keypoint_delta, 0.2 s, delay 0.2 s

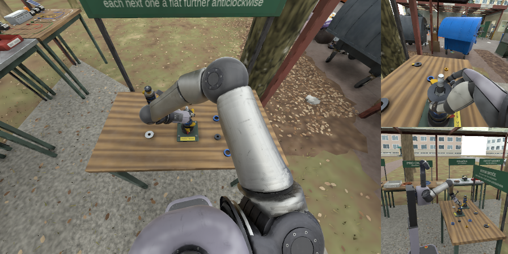R -18 473 388, 18 72 67, 96 0 -26, 33, tips 12 8 105, 12 71 105, 5 38 53, -8 36 47. Base. Head -11 57. Camera 627, 0 84 55, 100 0 0

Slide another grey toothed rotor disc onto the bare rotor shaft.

R500543500515501496485501504t502510500i501491499m500500500r500500500 B500500500 E500500
